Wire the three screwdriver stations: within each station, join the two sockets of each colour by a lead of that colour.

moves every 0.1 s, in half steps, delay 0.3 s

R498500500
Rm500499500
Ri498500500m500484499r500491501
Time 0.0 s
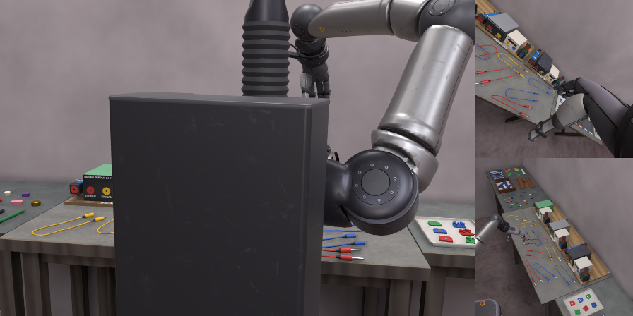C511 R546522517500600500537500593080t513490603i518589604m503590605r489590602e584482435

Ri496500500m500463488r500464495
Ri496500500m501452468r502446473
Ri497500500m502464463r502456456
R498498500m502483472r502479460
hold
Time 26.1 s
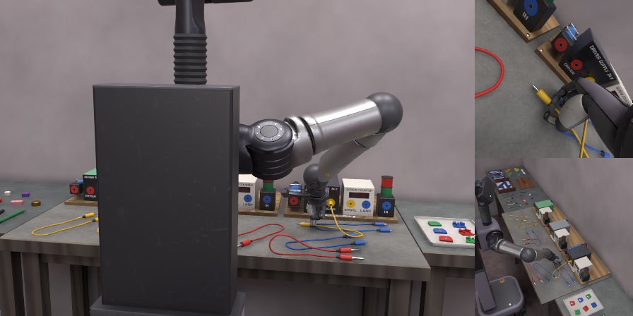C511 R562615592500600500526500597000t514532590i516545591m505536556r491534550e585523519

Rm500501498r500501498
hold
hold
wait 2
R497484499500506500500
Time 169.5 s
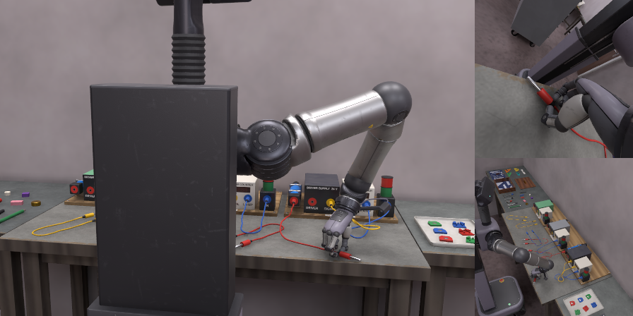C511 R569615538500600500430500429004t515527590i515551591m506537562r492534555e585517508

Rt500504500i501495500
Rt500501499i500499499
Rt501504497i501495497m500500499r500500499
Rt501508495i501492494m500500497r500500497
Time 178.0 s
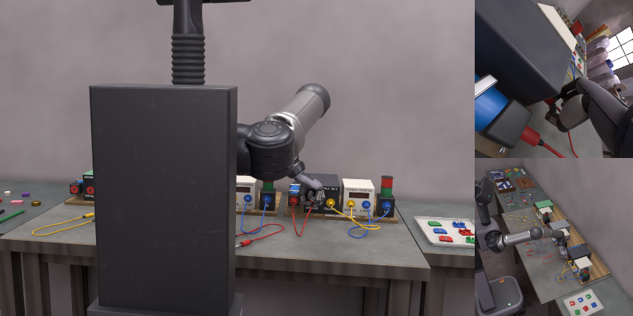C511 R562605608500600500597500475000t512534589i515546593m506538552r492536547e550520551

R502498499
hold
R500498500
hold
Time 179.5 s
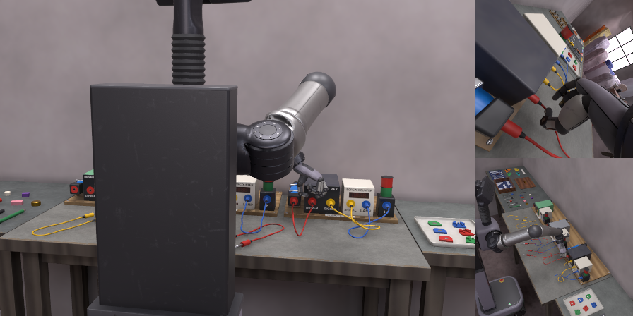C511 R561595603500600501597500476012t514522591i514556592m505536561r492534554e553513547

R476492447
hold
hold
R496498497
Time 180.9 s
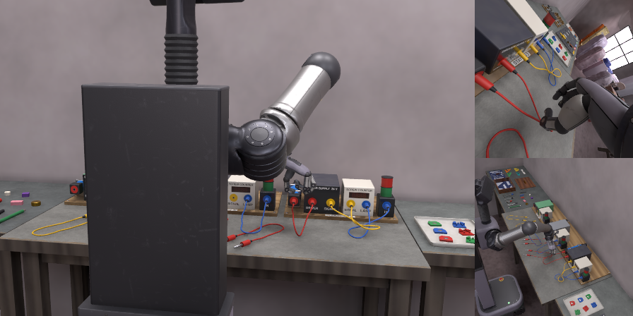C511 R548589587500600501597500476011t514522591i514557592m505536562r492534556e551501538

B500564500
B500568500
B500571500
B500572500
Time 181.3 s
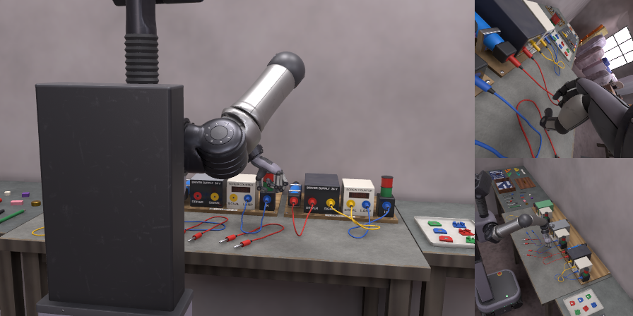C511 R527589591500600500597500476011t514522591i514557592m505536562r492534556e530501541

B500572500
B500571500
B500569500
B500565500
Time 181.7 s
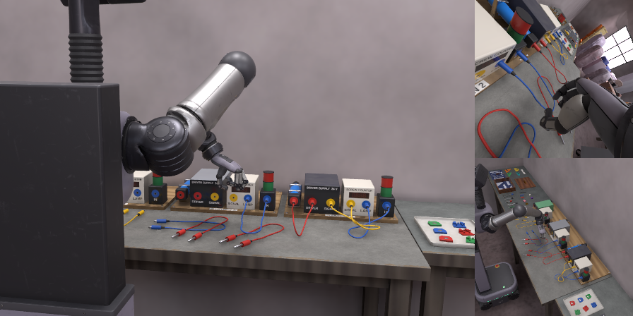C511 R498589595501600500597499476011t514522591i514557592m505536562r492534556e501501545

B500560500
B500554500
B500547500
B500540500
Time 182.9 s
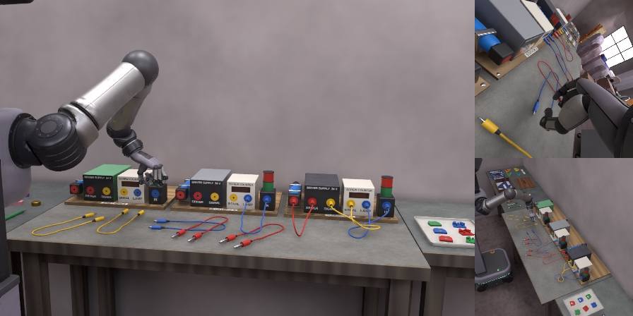C511 R442589602501600500597499476011t514522591i514557592m505536562r492534556e445501553

R488508503
R478522509
R461542517
R449556523
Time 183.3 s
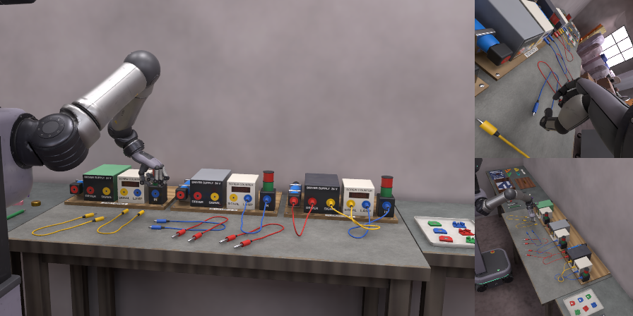C511 R443589602501600500597500476011t514522591i514557592m505536562r492534556e446501553

R445564525
R451564524
R464554518
R476544510
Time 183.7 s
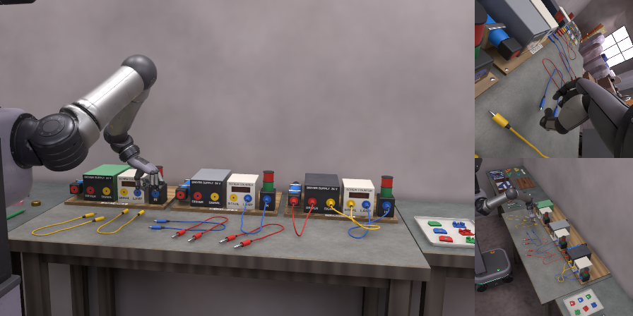C511 R438595605501600500597499476011t514522591i514557592m505536562r492534556e442505558

R487530504
R494520501
hold
R497504499
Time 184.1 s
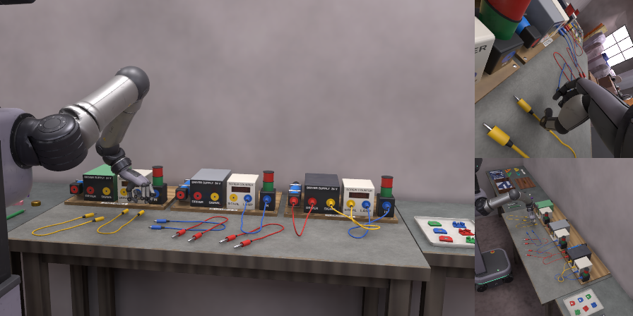C511 R431605608501600500597499476011t514522591i514557592m505536562r492534556e437512565

hold
hold
hold
R499498498
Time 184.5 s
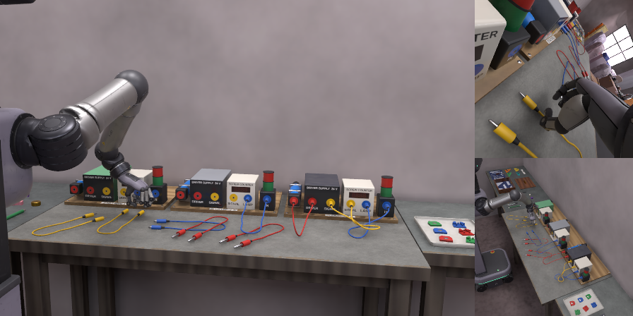C511 R431608608501600500597499476011t514522591i514557592m505536562r492534556e436513566

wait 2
R495512503
R490524507501502502500
R489536510
R489538510
R492530506500500500500
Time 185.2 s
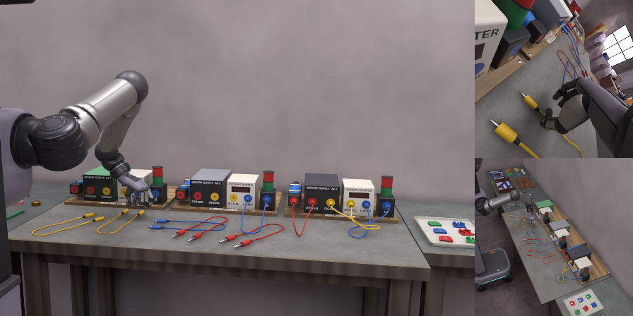C511 R431609609500600500597500476011t514522591i514557592m505536562r492534556e436514566

R495520503
R497510499
hold
hold
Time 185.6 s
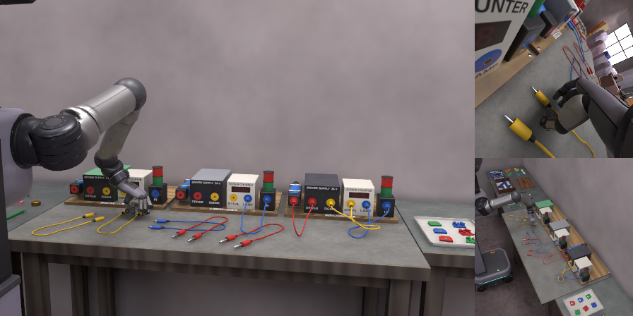C511 R429614610500600500597500475011t514522591i514557592m505536562r492534556e434518569

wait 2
Rt500504500i501495500
R498498501
Rt500504500i500495500
Ri500495500
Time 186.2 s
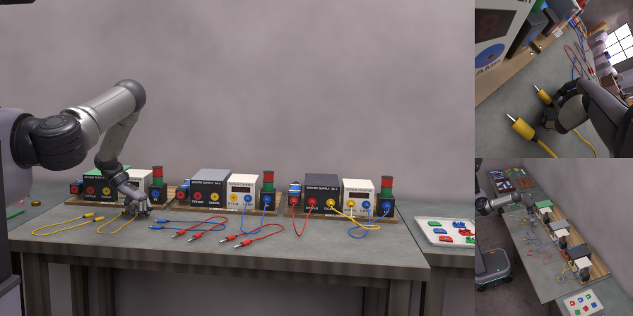C511 R429615610500600500597500475011t514522591i514557592m505536562r492534556e433519569

Ri500495500
Rt500502500i501495500
Rt500502500i501495500
Rt500503500i501495500
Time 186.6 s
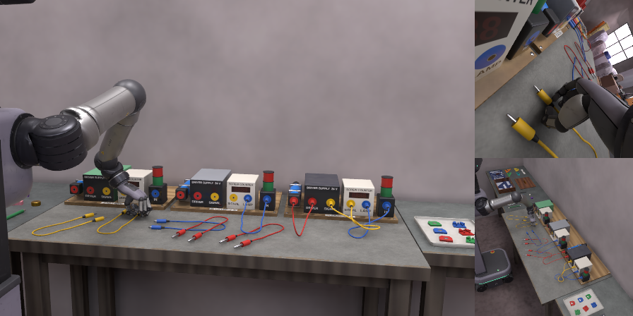C511 R429615610500600500597500475004t514527591i515552592m505536562r492534556e433520570

Rt500504499i500495499
Rt500500499i500499499
Rt501504497i501496497m500500499r500500499
Rt501508495i502492494m500500498r500500497
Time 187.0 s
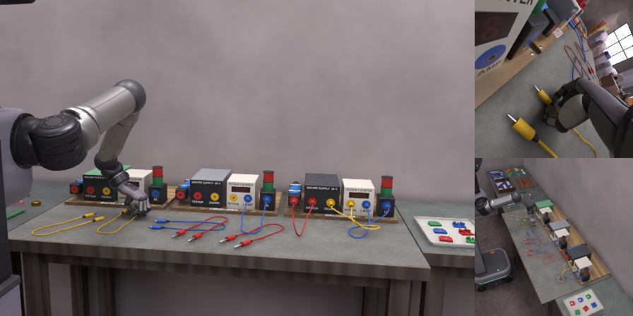C511 R429615610500600500597500475000t515529591i516546592m505536562r492534556e433520570

Rt501512494i502489493m500500497
Ri502489493
Rm501500497r500500498
Rr500500498
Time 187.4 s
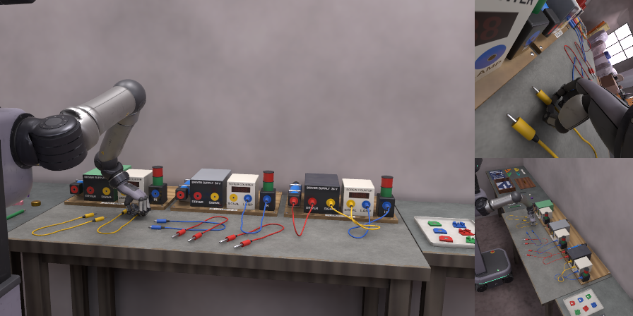C511 R429615610500600500597500475000t515530590i516544591m505536561r492534555e433520570

Rt502511495m500500497r500500498
Rr500500498
hold
Rm500500497r500500498
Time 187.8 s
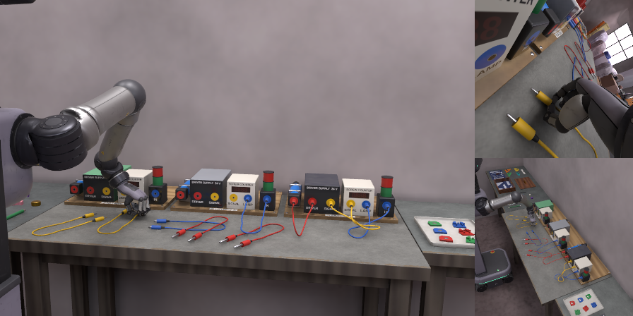C511 R429615610500600500597500475000t514531589i516544591m506536558r492534551e433520570

hold
hold
Rm500501499r500501499
hold
hold
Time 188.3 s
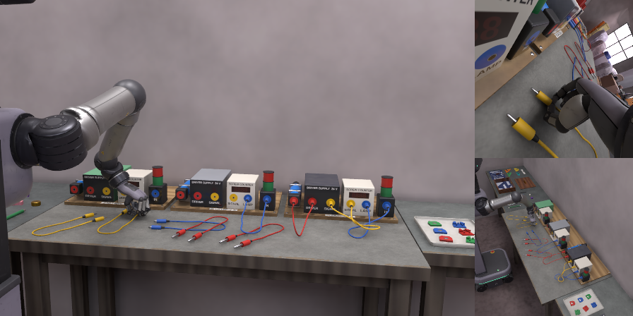C511 R429615610500600500597500475000t514531589i516544591m505536553r492534549e433520570

hold
Rm500501500r500501499
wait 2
R499482498
R504464498
R513432496
R531410491502500499500
R563400483504502498500
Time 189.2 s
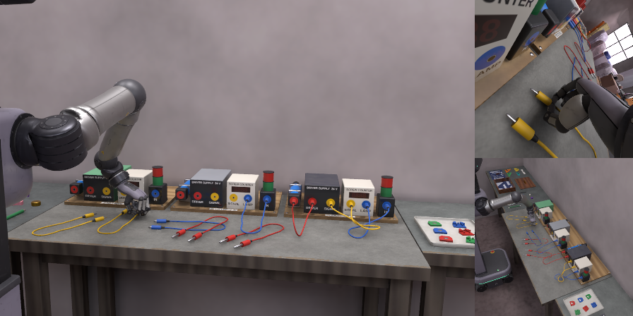C511 R429614610500600500597500475000t514531589i516544591m505538553r492536547e433519569

R597404475506502499500
R627424469506504499500
R643448466506504499500
R653474463505504497500
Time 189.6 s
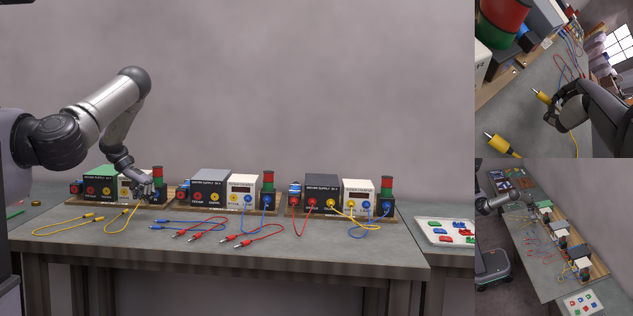C511 R436601609500600502597500475000t514531589i516544591m505538553r492536547e438511564

R656492464507502496500
R656506468507502496500
R657516475507502496500
R655528489507504496500
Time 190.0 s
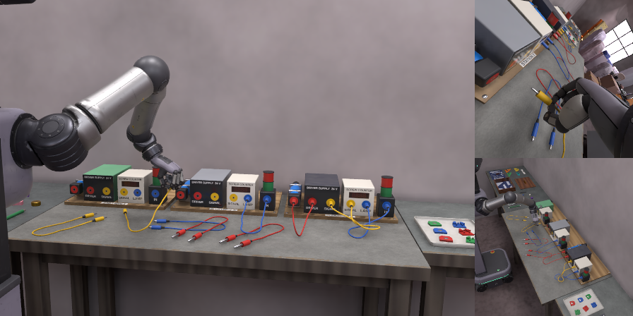C511 R460592604500600505596501473000t514531589i516544591m505538553r492536547e452504550

R648540506
R620550526505502496500
R586552538
R549544541
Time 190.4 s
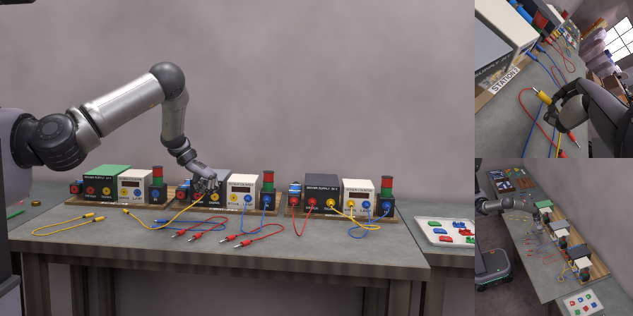C511 R486595601502600510596501472000t514531589i516544591m505538553r492536547e462508541

R523532533
R508518521502500499500
R501508511
R498502505
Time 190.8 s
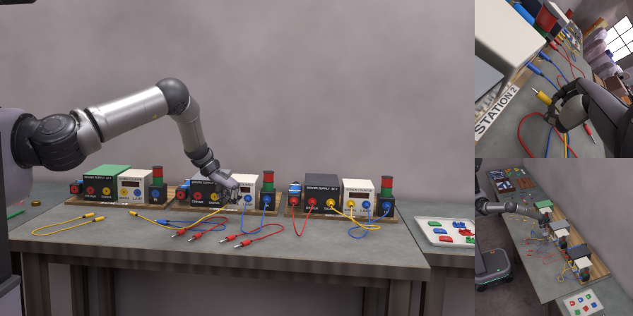C511 R500604606503599510596500471000t514531589i516544591m505538553r492536547e464517545

hold
hold
hold
hold
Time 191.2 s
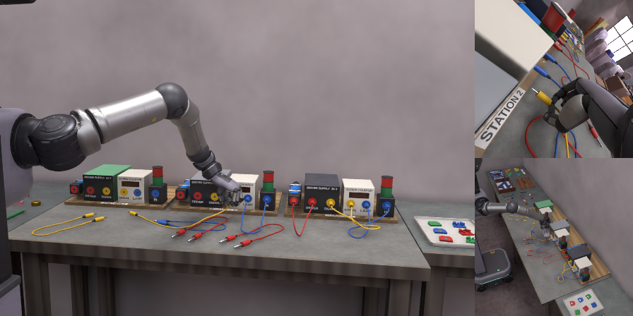C511 R501606608503599511596500471000t514531589i516544591m505538553r492536547e463520548

R498494505496498500500
R500490513490496503500
R500490518490494503500
R499494521
R501496520
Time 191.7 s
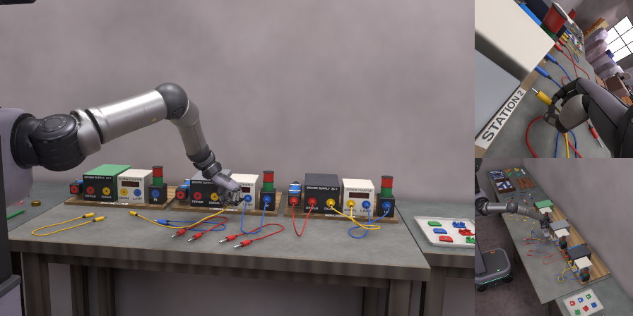C511 R501605609503599510596500471000t514531589i516544591m505538553r492536547e463520548

R501498520
R501496515
hold
hold
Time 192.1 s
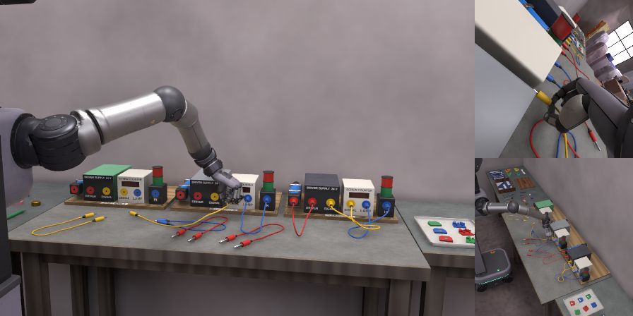C511 R501605612502600506596500474000t514531589i516544591m505538553r492536547e461522551

hold
hold
R498498510t503514493i503486491r500501500
R497498517t503514492
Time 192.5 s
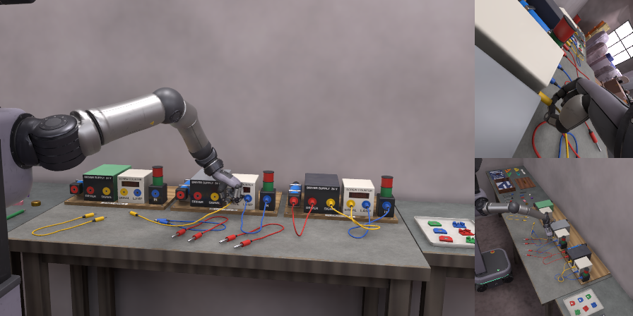C511 R501605613502600506596500473000t513531589i516544591m505538553r492536547e460524553

R496496524i503485490
R495496527t504514492
R494496525
R493496528
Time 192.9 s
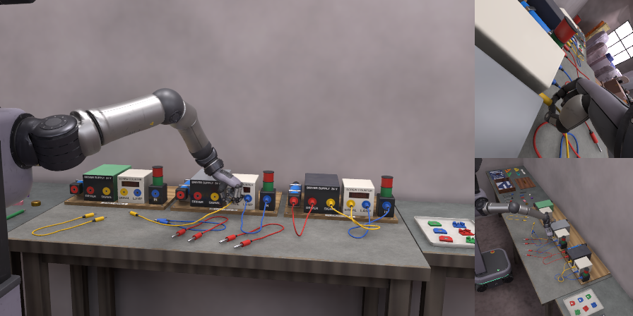C511 R502605614502600506596500473000t513532589i516544592m505538553r492536547e460524553

hold
hold
hold
hold
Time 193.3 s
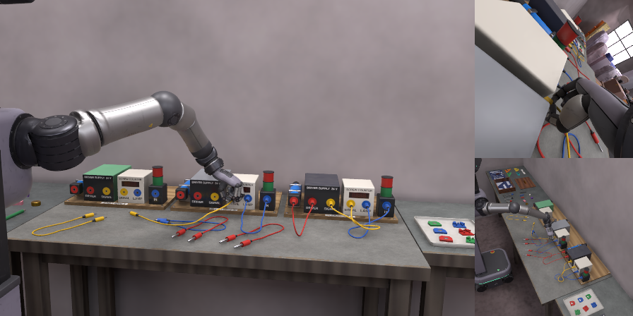C511 R502605616502600506596500473000t512532589i516545592m505538553r492537547e459526555

R498496510
R500496504
R500498500
R499498498
R499498498
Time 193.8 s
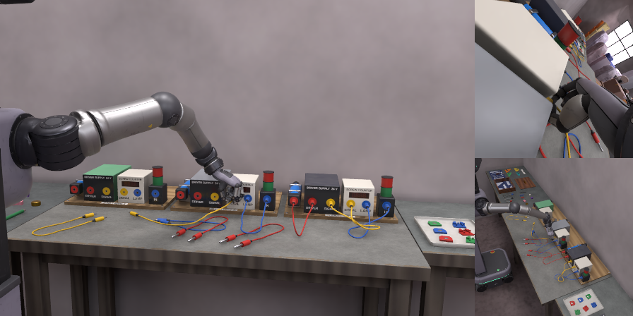C511 R501605616502600506596500473000t512533589i516545593m505538553r492537547e458527556

hold
hold
hold
R500496500t503512494i503486490r500499500
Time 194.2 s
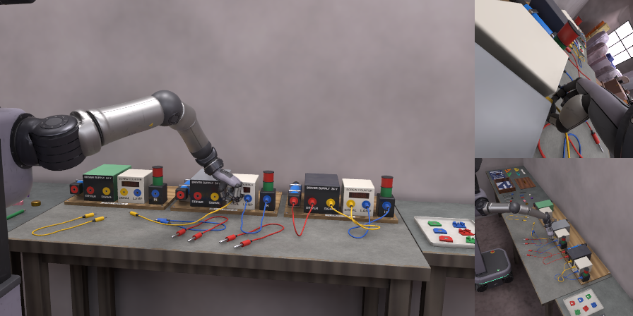C511 R501605616502600507596500474000t513532589i516545592m505538553r492537547e459525555

R497492499t502504498i501496495m500499504r500498503
R494478496t501494501i499508498m500499507r500499504
R484460494500496500500t501490502i498512499m500499507r500498506
R457442490499484503500t501489502i498512500m500500505r500499506
R425438488498472505500t500493501i499507501m500499503
R391444486498456510500t500498500i500502501m500500502
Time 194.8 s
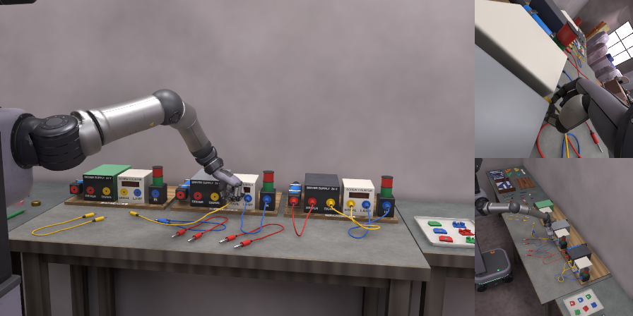C511 R501603616502600506597500474000t514530589i516548590m505537558r492535550e459525554

R368456489497442512500i500499500
R355472491495432513500i500499500e501444457
R349484491494426514500t500501500
R348496494493422512500
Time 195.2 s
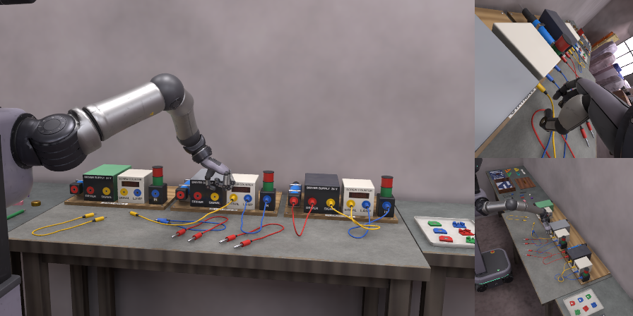C511 R489594614497600506599503491012t514522591i514557592m505536562r492534555e461515548

R347504497491422513500
R347516497490424512500
R352530497490430512500
R371548496491440509500
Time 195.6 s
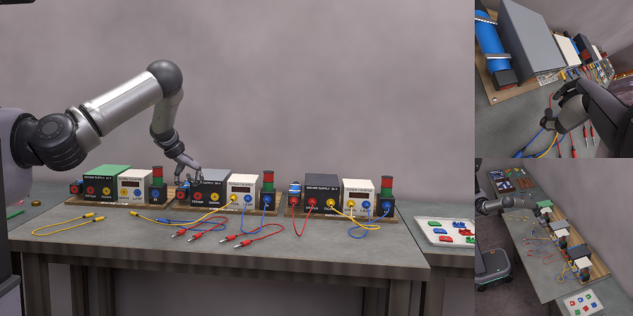C511 R464592613489599499594511532011t514522591i514556592m505537562r492534555e461507542

R396560497493452508500
R430560498495468504500
R459556498497480504500
R479540499498490501500
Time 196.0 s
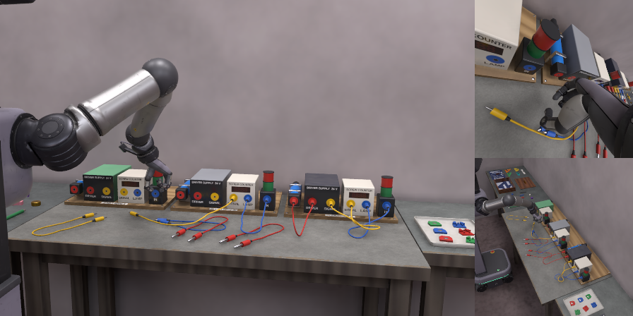C511 R441597612486598489574518565011t514523591i514556592m505537562r492534555e458506545

R493526499
R497514499
hold
hold
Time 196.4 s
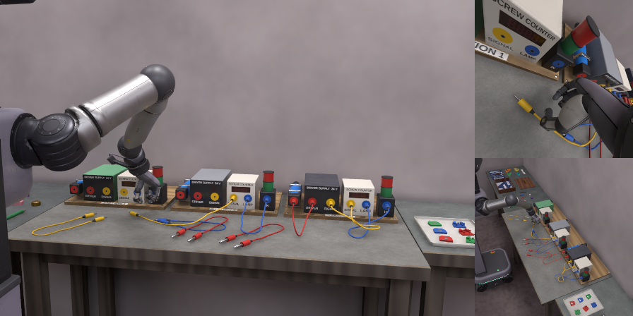C511 R434606612486598485566521573011t514523591i514556592m505537562r492534555e455510551

R497500499
hold
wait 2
R489512492511500490500
R477524485520500481500
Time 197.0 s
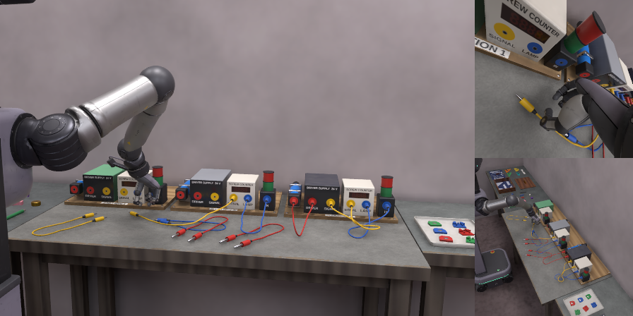C511 R434608612486598485565521573011t514523591i514556592m505537562r492534555e455511552

R470536479526498476500
R469536482525498479500
R479530488
R488520495510500493500
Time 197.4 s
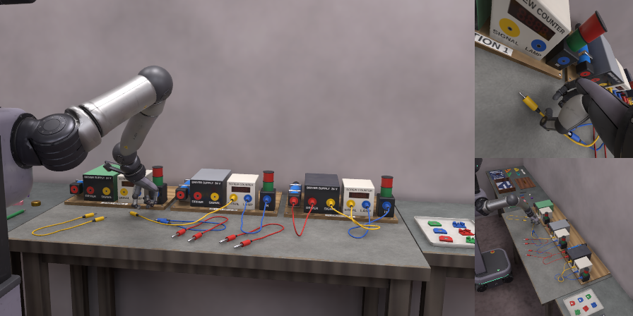C511 R432610611492599491566512574011t514523591i514556592m505537562r492534555e453510553

hold
hold
R499500498500500500500
hold
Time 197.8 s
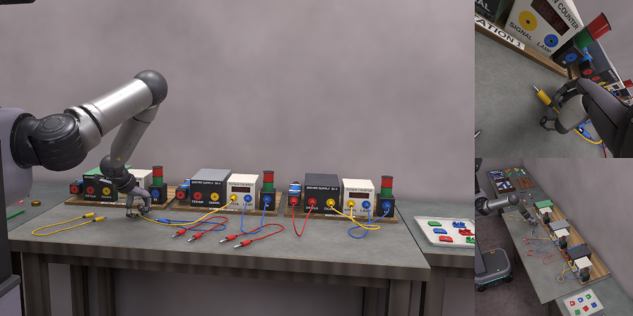C511 R429615609500600500566500575011t514523591i514556592m505537562r492534555e449513558

hold
hold
Rt500503500i500496500
Rt500504500i500495500
hold
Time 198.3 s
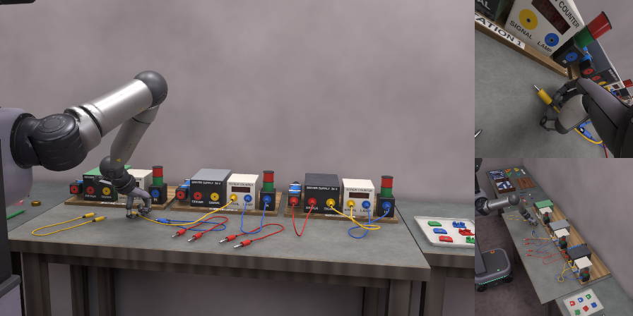C511 R430615609500600500566500575011t514523591i514556592m505537562r492534555e449514558

Rt500503500i500495500
Ri500495500
Rt500502500i500495500
Rt500502500i501495500
Rt500503500i501495500
